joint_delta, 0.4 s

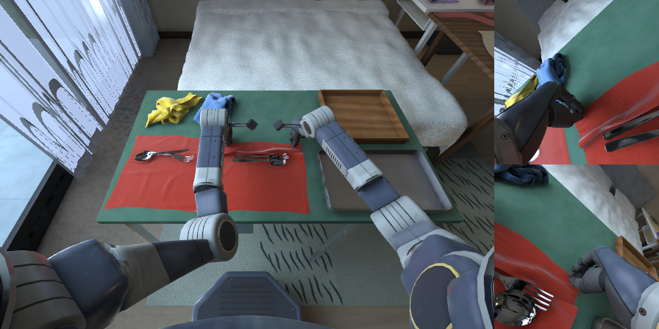R joints 30 43 -61 67 22 -61 27, 596 -177 815, -5 0 -100, 100 0 -5, 0, tips 15 40 125, 24 51 125, 6 52 125, -10 40 66, -22 39 60. L joints -40 42 48 61 -30 -58 0, 600 72 815, -5 0 -100, -100 0 5, 0, tips 15 -42 125, 24 -52 126, 6 -53 126, -10 -40 66, -22 -39 60. Torso joints 599. Base. Head 0 57. Camera 71 -1 1452, 56 0 -83, 0 -100 0

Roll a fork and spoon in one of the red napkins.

R500497499498499500500500t501507499i500497499m500496499r500500500l500500500 L499498501499500498500500t502481494i497511496m499511496r500500498l501500498 B500500500
